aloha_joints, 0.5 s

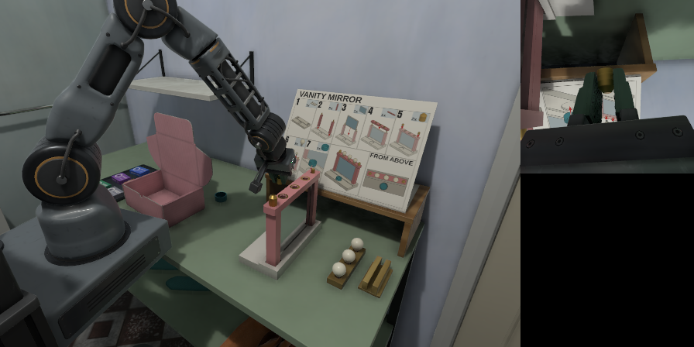R joints 43 28 116 64 24 -100, 460 -277 158, 54 0 -84, -1 100 0, 17. Torso joints 525. Base. Camera -261 -525 523, 83 36 -42, 39 -92 -1
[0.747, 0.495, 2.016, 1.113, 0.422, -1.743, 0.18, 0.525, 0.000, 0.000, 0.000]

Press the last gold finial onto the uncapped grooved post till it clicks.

[0.843, 0.415, 1.806, 0.677, 0.565, -1.191, 0.00, 0.525, 0.000, 0.000, 0.000]
